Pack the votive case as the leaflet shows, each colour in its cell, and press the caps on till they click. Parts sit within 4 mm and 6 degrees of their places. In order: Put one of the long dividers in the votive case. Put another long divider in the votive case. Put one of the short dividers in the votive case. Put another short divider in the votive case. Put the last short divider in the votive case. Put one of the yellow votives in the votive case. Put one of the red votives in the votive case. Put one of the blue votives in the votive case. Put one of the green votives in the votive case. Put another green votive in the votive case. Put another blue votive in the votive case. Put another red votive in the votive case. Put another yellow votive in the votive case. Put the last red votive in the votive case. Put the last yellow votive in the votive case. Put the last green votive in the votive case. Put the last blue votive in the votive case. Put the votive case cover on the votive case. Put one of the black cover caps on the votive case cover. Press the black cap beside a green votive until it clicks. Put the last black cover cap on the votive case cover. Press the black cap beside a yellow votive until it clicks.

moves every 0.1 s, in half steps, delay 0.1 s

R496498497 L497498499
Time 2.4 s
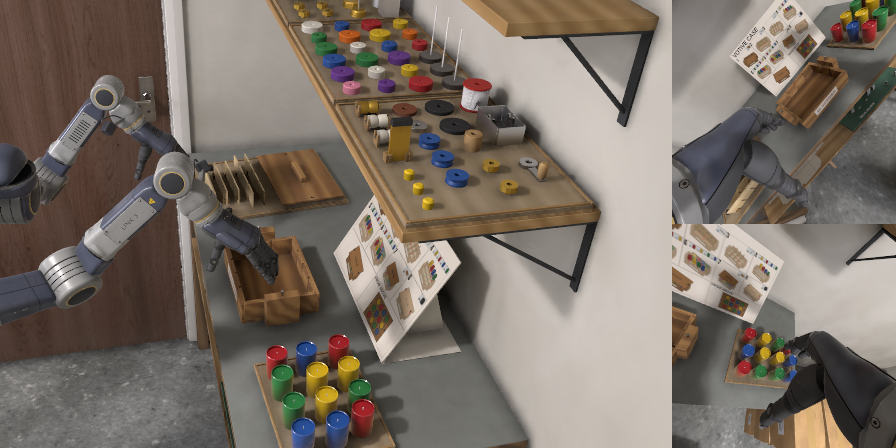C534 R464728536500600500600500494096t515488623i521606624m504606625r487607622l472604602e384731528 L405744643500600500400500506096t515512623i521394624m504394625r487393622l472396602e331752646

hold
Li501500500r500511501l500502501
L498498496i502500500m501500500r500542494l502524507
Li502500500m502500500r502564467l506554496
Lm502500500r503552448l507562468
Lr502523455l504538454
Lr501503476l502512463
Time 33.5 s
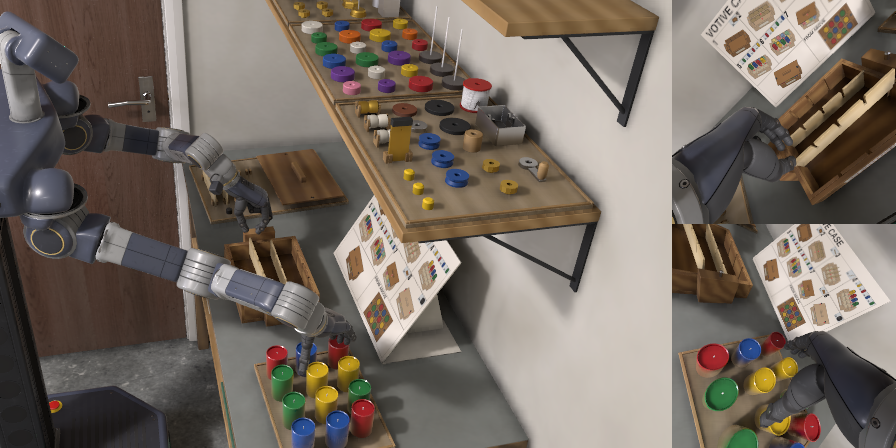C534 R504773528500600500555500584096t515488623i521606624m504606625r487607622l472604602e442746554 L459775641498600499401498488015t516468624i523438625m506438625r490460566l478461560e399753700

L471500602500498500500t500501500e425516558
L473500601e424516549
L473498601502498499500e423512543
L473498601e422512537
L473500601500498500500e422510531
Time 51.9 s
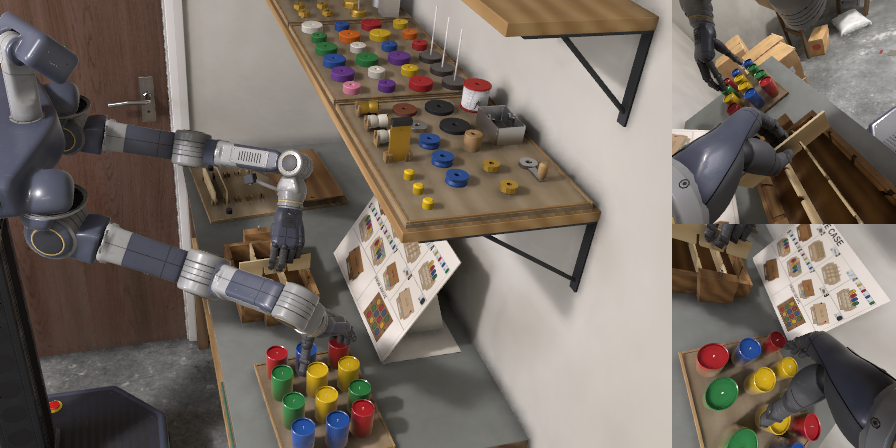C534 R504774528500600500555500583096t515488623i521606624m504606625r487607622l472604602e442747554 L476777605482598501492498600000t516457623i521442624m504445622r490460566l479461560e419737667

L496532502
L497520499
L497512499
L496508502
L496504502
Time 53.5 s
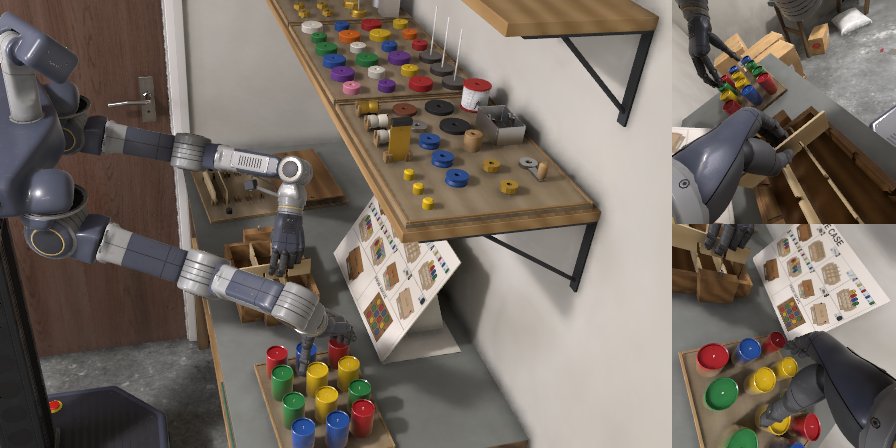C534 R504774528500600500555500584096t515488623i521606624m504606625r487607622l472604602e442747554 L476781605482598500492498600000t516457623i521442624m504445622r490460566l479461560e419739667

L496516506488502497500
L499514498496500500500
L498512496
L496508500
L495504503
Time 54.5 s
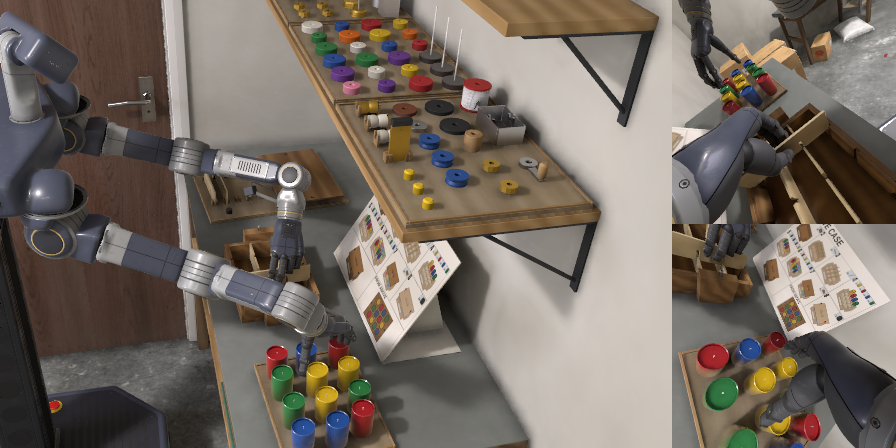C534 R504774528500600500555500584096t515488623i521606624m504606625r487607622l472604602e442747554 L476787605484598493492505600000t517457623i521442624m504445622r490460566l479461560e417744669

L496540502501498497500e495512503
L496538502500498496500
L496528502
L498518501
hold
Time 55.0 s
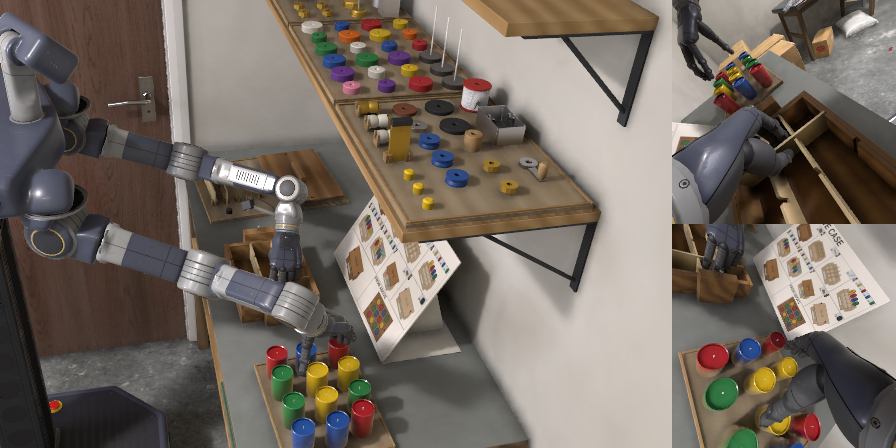C534 R504774528500600500555500584096t515488623i521606624m504606625r487607622l472604602e442747554 L476795605486599493491505599000t516458623i521442624m504445622r490460566l479461560e415748670

L496502502
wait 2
Lt501493497i500504498m500503499
L496498502t499500500i500501500m500501500
L496474502t500501500i500498500m500498500
L496444502t500502500i500497500m500497500
L496428502t500502500
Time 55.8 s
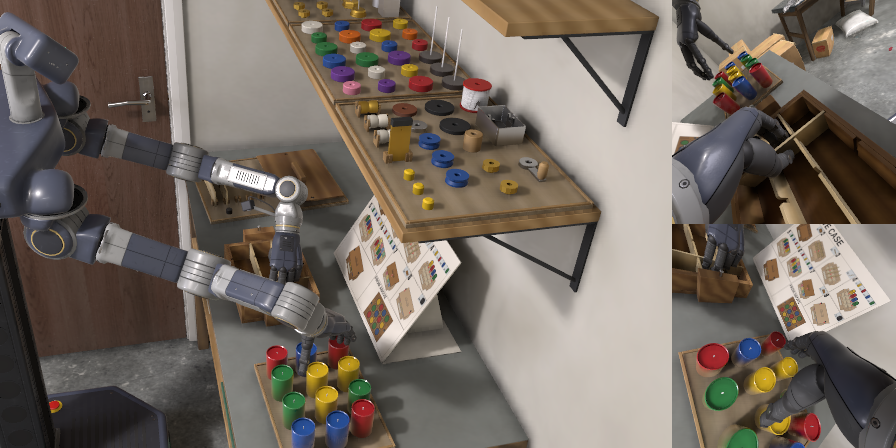C534 R504774528500600500555500583096t515488623i521606624m504606625r487607622l472604602e442747554 L476794605486599493491505599001t516459623i521441624m504445623r490460566l479461560e416747670

L494430505
L488440521500496500500t500505501i500499501m500499501
L480450543503490501500t499506501i501500501m501497502e487490553
L471470569503478501500t499506501i502500501m502496502e472508582
L464486588502468499500t499505501i502499501e453528597
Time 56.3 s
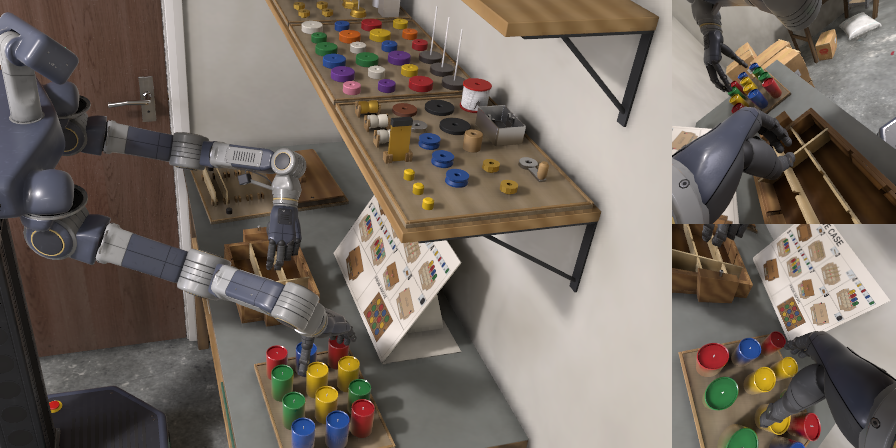C534 R504774528500600500555500583096t515488623i521606624m504606625r487607622l472604602e442747554 L473776611486599494486504599010t516465624i522439624m504441624r490460566l479461560e413743682

L461496594502462499500m501498501e442534596
L460498592504462498500e438528585
L461500591504464500500m500499501e434526576
L461500591504464500500e432524566
L462500593504462500500e428522558
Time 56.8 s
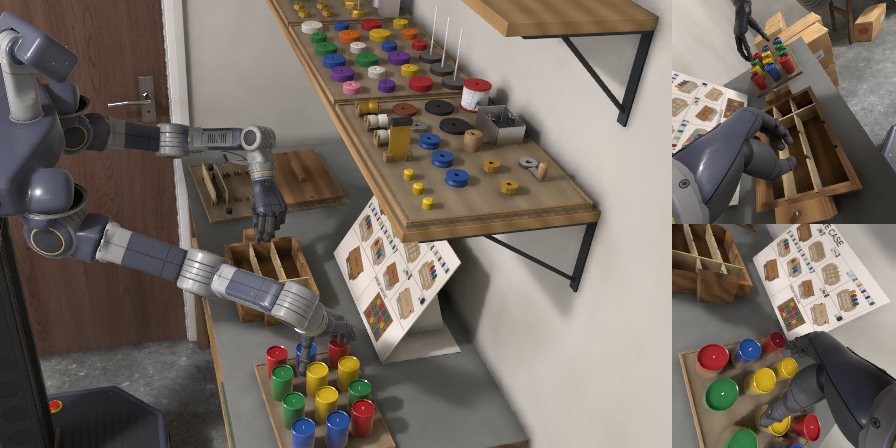C534 R504773528500600500555500584096t515488623i521606624m504606625r487607622l472604602e442747554 L464776634490599492456502590016t515469625i524438625m506438625r490460566l479461560e399750702

L462498593504462498500e427518552
L462500593504462498500e427516546
L461500591504464500500
L461500591504464500500
L463500591504462500500
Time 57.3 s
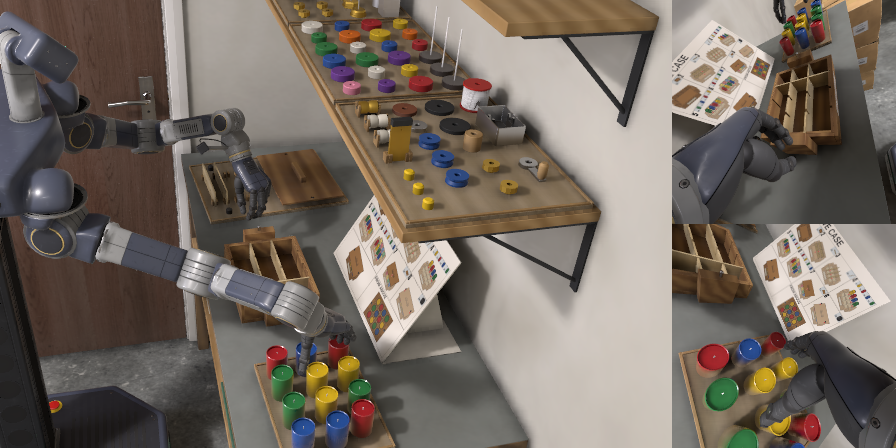C534 R504773528500600500555500584096t515488623i521606624m504606625r487607622l472604602e442746554 L453776662494600493425500566016t515469625i524438625m506437626r490460566l479461560e374757718

L463498591504462500500e429510523
L461498591504464500500e431508517
L461500591504464500500e433508512
L464500592505462497500e436508506
L464500592505462497500e440506504
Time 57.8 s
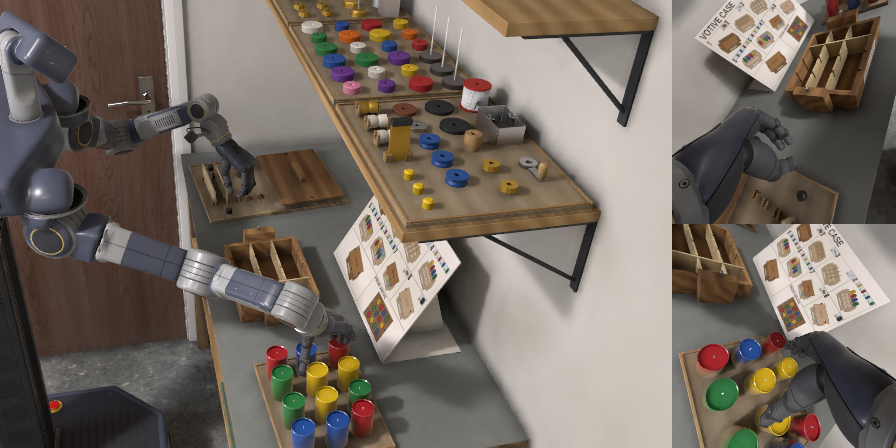C534 R504773528500600500555500583096t515488623i521606624m504606625r487607622l472604602e442746554 L444776685497600494408499538016t515469625i524438625m506437626r490460566l479461560e358760721

L463498591504462500500
L463498591504462500500
L463500591504462498500
L463504591504464498500
L463512586504466500500e459506493
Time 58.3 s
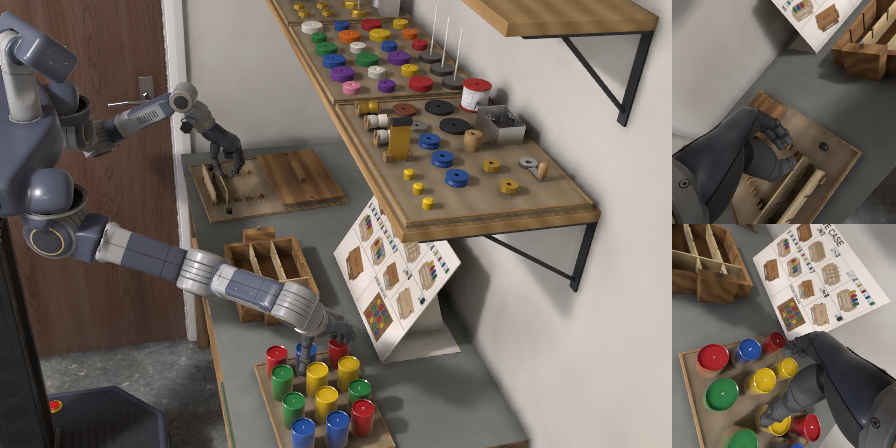C534 R504773528500600500555500584096t515488623i521606624m504606625r487607622l472604602e442747554 L435776710500600497400500502016t515469625i524438625m506437626r490460566l479461560e342763721

L472536567504476500500e464514484
L482556542
L492542520
hold
hold
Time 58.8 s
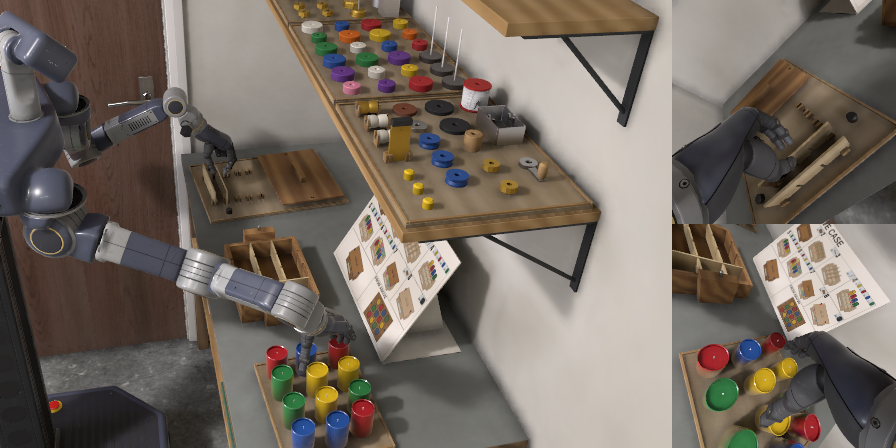C534 R504773528500600500555500583096t515488623i521606624m504606625r487607622l472604602e442746554 L429785725500600499401500485016t515469625i524438625m506437626r490460566l479461560e333767716

hold
L499498498500498500500
hold
L499506498
L501512497
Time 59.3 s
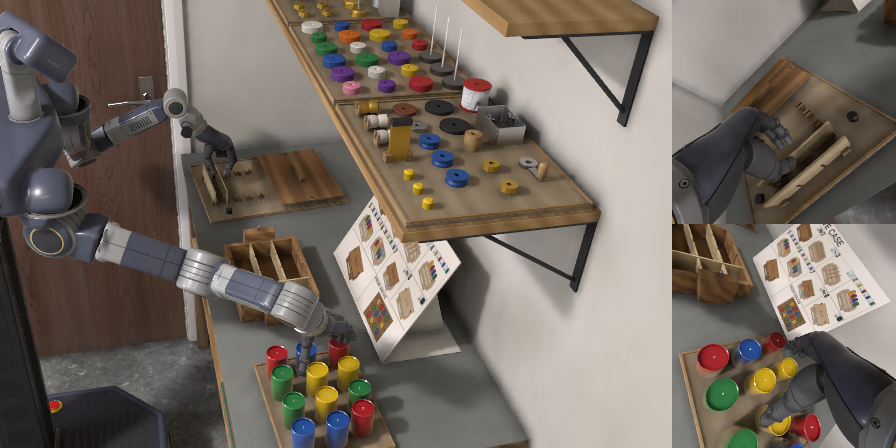C534 R504773528500600500555500584096t515488623i521606624m504606625r487607622l472604602e442746554 L429785725500600500401500484016t515469625i524438625m506437626r490460566l479461560e333767716

L499520498
L499524498
L497526499
L497524499
L499514498
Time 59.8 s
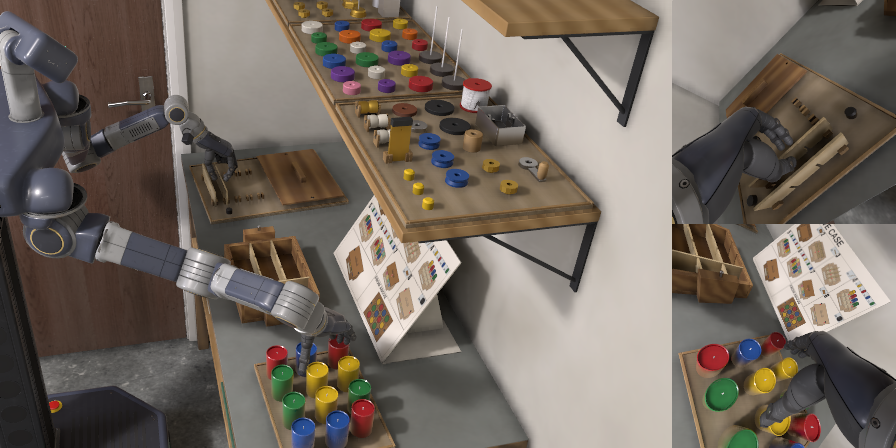C534 R504773528500600500555500584096t515488623i521606624m504606625r487607622l472604602e442746554 L429791725500600500401500484016t515469625i524438625m506437626r490460566l479461560e333770713

hold
L497500499
hold
Lt500492499i498503500m498504500
Lt501487497i498507498m499507497
Lt502487497i498507498m499507497
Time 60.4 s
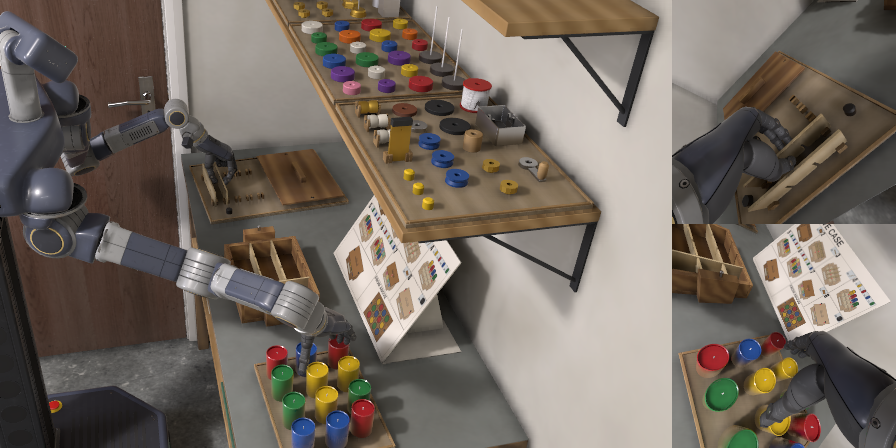C534 R504773528500600500555500584096t515488623i521606624m504606625r487607622l472604602e442746554 L429793725500600500401500484007t515463624i522440625m504441625r490460566l479461560e332772712

Lt502488497i499507498m500507497
Lt502488496i499507497m500506497
Lt502486495m500506497
Lt502484493m500507496
Lt502483492
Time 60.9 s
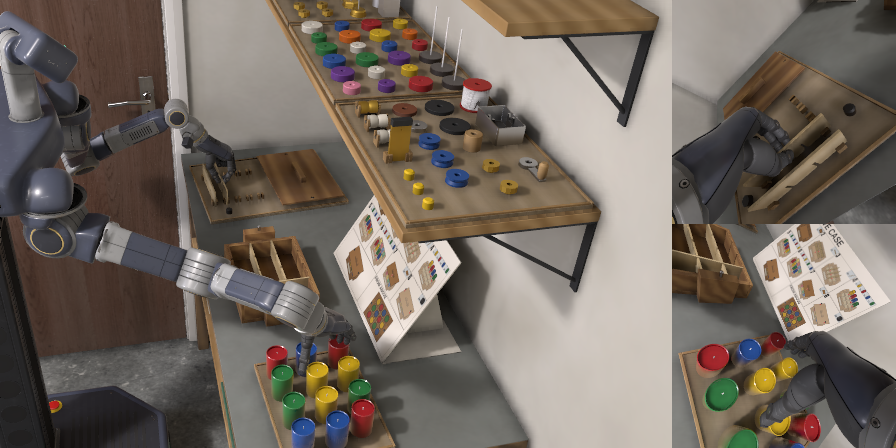C534 R504773528500600500555500584096t515488623i521606624m504606625r487607622l472604602e442746554 L429793725500600500401500484000t516458623i521442624m504445623r490460566l479461560e332772712

Lt501483492
Lt501483492
hold
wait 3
L499498498
hold
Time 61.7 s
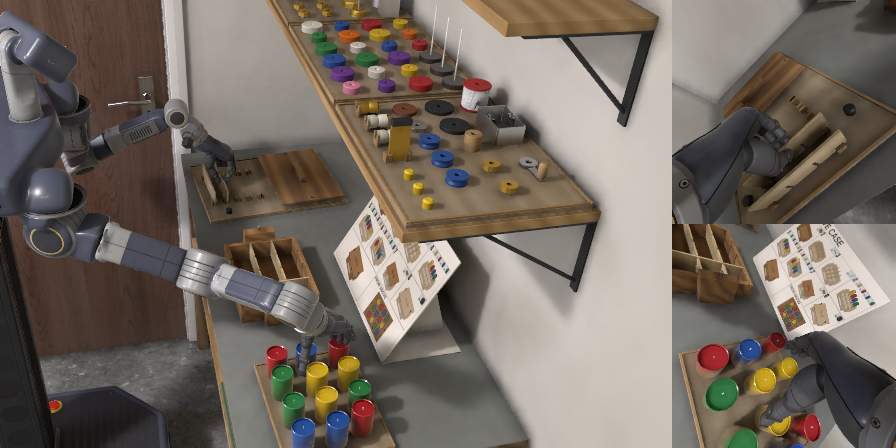C534 R504773528500600500555500584096t515488623i521606624m504606625r487607622l472604602e442746554 L429793725500600500401500484000t516457622i521441624m504445623r490460566l479461560e332772712

hold
hold
L500476500
L500452500
L499442498e510466531
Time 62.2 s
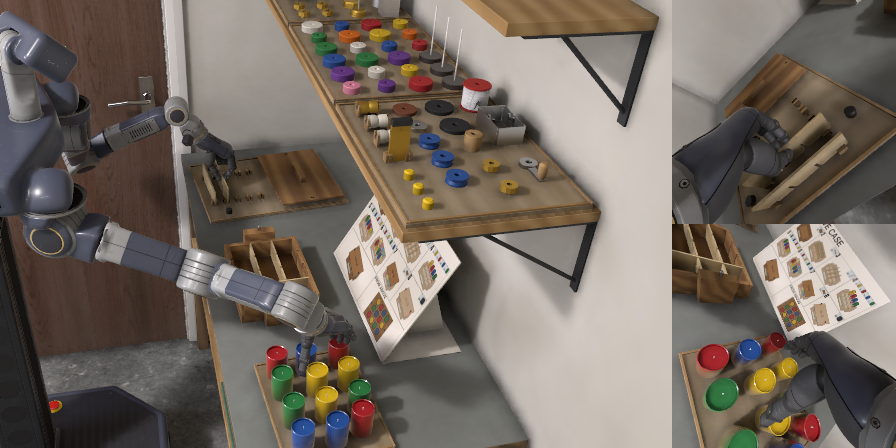C534 R504773528500600500555500584096t515488623i521606624m504606625r487607622l472604602e442746554 L429790725500600500401500484000t516456622i521441624m504445623r490460566l479461560e333771713

L498442496
L501442493
L504446485
L508452470500504500500
L515460453500510500500
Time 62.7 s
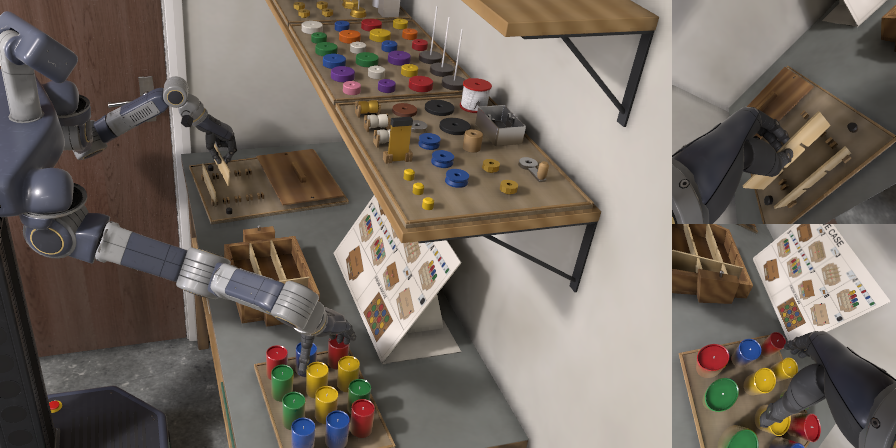C534 R504773528500600500555500584096t515488623i521606624m504606625r487607622l472604602e442746554 L430775723500600500401500485000t516456622i521441624m504445623r490460566l479461560e337763720

L523470436501522502500
L528478425503534501500e543478515
L531488417500538500500e545482512
L530496415500538500500e549488505
L531500417501538502500
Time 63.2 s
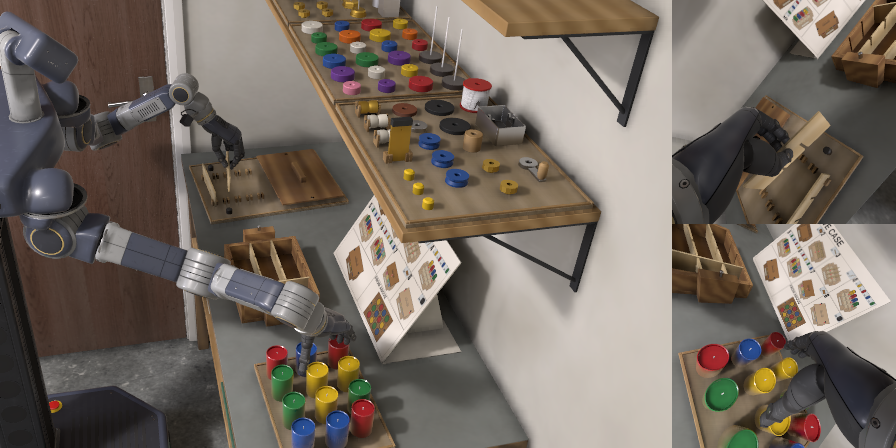C534 R504774528500600500555500584096t515488623i521606624m504606625r487607622l472604602e442747554 L438769704499600501401499511000t516456622i521441624m504445623r490460566l479461560e347757724

L531500417501538502500
L530500415500538500500
L529498416500538500500
L529498417500538500500e564486490
L531498417500538500500e566480489
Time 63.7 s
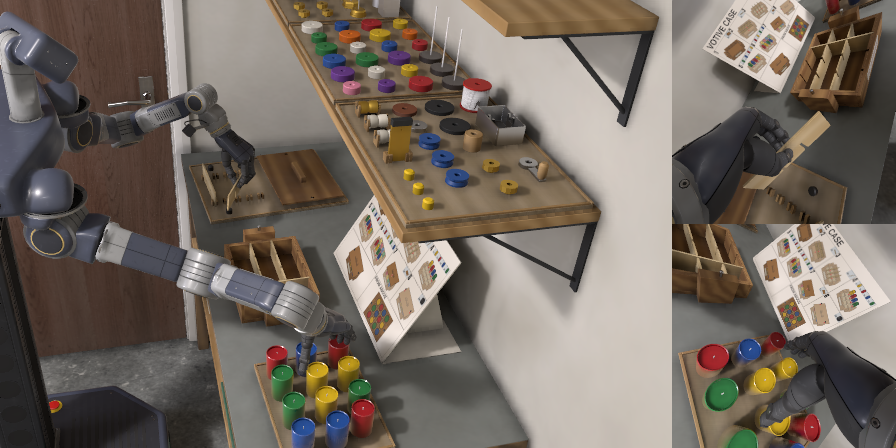C534 R504773528500600500555500584096t515488623i521606624m504606625r487607622l472604602e442747554 L448769679499600502413498549000t516456622i521441624m504445623r490460566l479461560e366754722

L531500417500538500500
L529500416500538500500
L529498416500538500500
L531498417500536500500
L531498417501536502500e571478459
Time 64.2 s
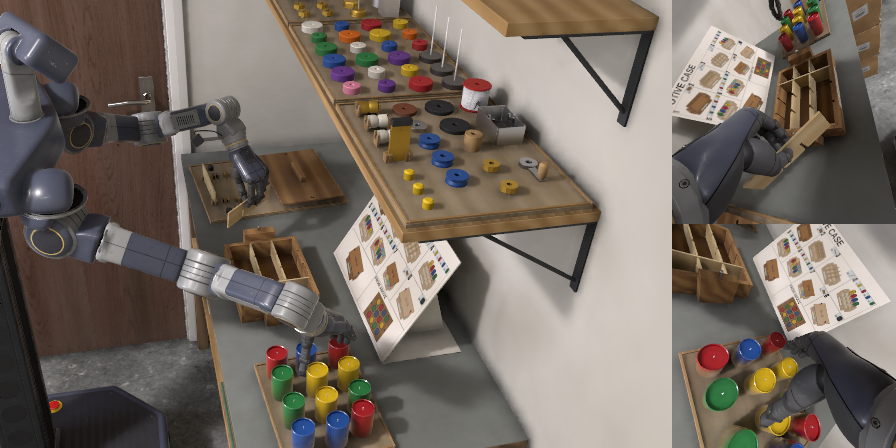C534 R504773528500600500555500584096t515488623i521606624m504606625r487607622l472604602e442747554 L457769656499600503436497576000t516456622i521441624m504445623r490460566l479461560e385749715

L529498417501538502500e570474456
L529498417500538500500e566478449
L529500417500538500500e567480440
L529498417500538500500e564478434
L529498417500538500500e561478427
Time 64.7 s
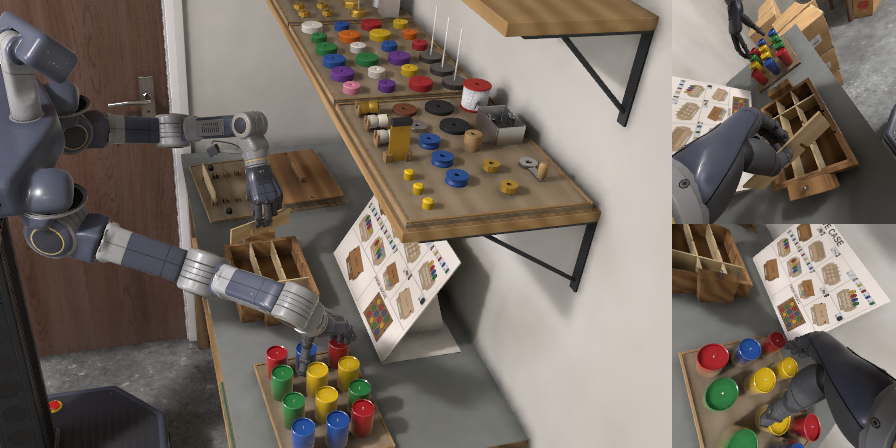C534 R504774528500600500555500584096t515488623i521606624m504606625r487607622l472604602e442746554 L465769635498600505464495593000t516456622i521441624m504445623r490460566l479461560e401744704

L529498417500536500500e555476421
L526500424500534500500e548476420
L515500453499522498500
hold
hold
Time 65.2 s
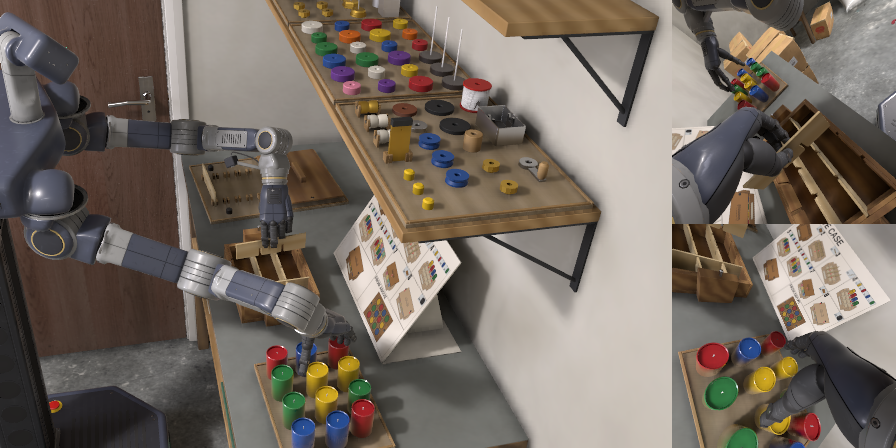C534 R504774528500600500555500584096t515488623i521606624m504606625r487607622l472604602e442747554 L472769617499600505491495599000t516456622i521441624m504445623r490460566l479461560e414738685

hold
hold
hold
L494518507486504498500
L493536512474508497500
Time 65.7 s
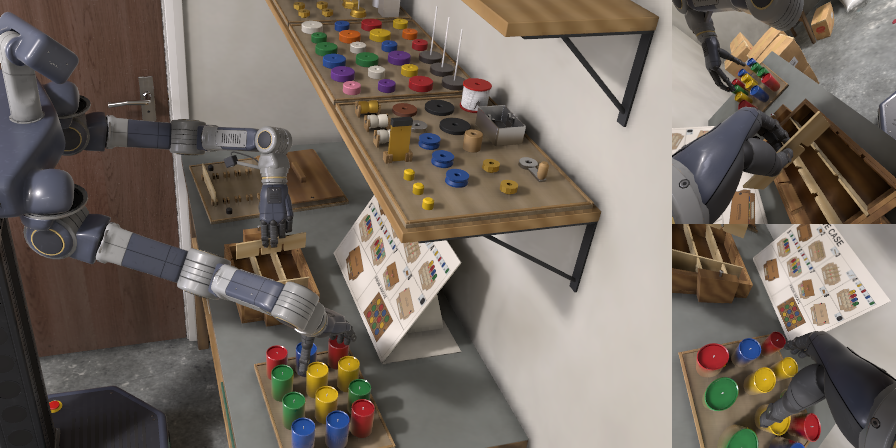C534 R504774528500600500555500584096t515488623i521606624m504606625r487607622l472604602e442747554 L472769618500600504491496600000t516456622i521441624m504445623r490460566l479461560e414738686

L493540512481506498500
L496534506
L498520501
hold
hold
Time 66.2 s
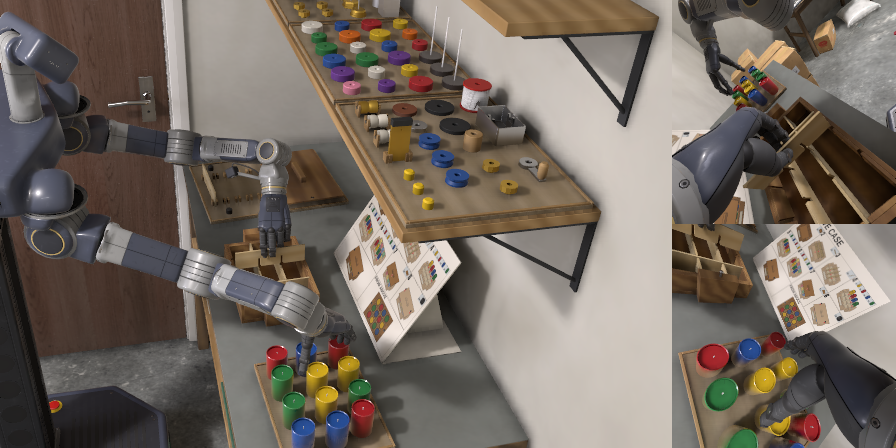C534 R504773528500600500555500584096t515488623i521606624m504606625r487607622l472604602e442747554 L471778619501600493494507600000t516456622i521441624m504445623r490460566l479461560e409748688

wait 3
L496498502
hold
hold
L495506504
L496512506497500499500
L496514502
